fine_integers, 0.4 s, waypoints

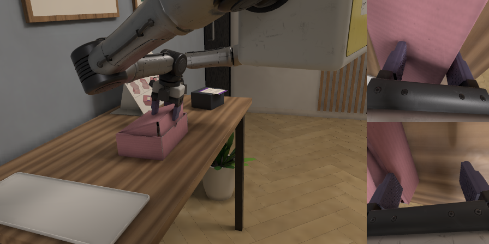R 573 -212 854, -9 24 -97, 36 -90 -26, 94. L 482 -67 890, 20 7 -98, -92 -33 -21, 64. Base. Camera -195 646 1207, 61 -72 -34, -78 -63 -5
57268,-21187,85421,-28341,-5508,672,9400,48238,-6704,89013,-24199,17084,-1905,6396,0,0,0

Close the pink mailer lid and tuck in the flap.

58105,-21054,86878,-28757,-4956,509,9392,46777,-7057,87804,-25589,18085,-19,6221,-2,-2,1
